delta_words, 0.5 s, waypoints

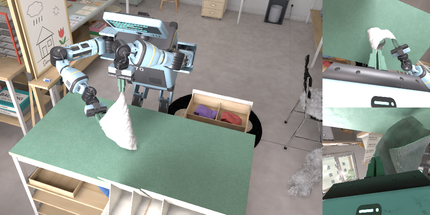R -275 1072 1186, 45 28 -85, 86 13 50, 3. L -159 839 1177, -2 100 -6, -96 -1 27, 3. Base. Camera 2019, 2 63 78, 100 -4 0

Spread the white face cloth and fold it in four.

R left 19 up 26 away 17 tipaway 10 ccw 8 tipleft 1 close 3 L right 20 up 1 away 7 tipnear 4 cw 15 tipleft 2 close 3
